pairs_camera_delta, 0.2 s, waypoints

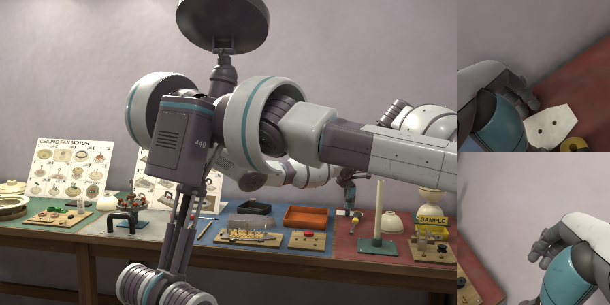R 629 61 1441, 27 91 32, 91 -34 21, 61, tips 21 17 153, 34 99 154, 9 99 154. L 522 248 2104, -1 98 20, -29 19 -94, 61, tips 21 -17 153, 34 -99 155, 9 -98 154. Base. Camera 677, 0 -98 -20

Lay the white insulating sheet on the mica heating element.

R: position x=+0 y=+1 z=+0 grip=+1 thumb thumb_x=+0 thumb_y=+0 thumb_z=+0 index index_x=+0 index_y=+0 index_z=+0 middle middle_x=+0 middle_y=+0 middle_z=+0 | L: position x=+1 y=+2 z=+0 rotation rx=+0.0 ry=-2.0 rz=-0.4 thumb thumb_x=+0 thumb_y=+0 thumb_z=+0 index index_x=+0 index_y=+0 index_z=+0 middle middle_x=+0 middle_y=+0 middle_z=+0 | base forward=+0 left=+0 turn_left=+0.0
